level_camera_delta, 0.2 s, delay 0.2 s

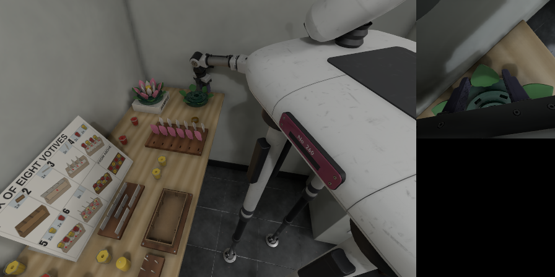R -23 726 1098, 18 97 19, 75 -1 -66, 57. Base. Camera 768, 0 74 67, 100 0 0

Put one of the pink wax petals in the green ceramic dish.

R497483496500499500500 B500500500
